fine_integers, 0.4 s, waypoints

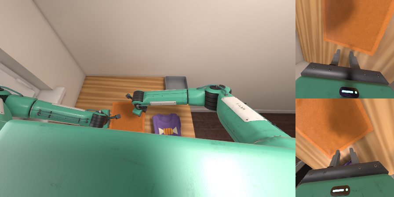R 434 89 100, 2 0 -100, 94 -34 2, 32. L 373 302 98, 39 9 -92, -91 -9 -40, 30. Base. Head 6 60. Camera 121 9 856, 50 5 -87, 10 -99 0
43353,8911,10045,25643,17937,321,3180,37319,30184,9806,-20681,18633,-3384,2968,0,0,0,1032,10462

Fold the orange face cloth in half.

54110,10162,6499,21631,22720,28,3180,51189,31584,6489,-23108,20337,-766,2968,3,2,3,1033,10457
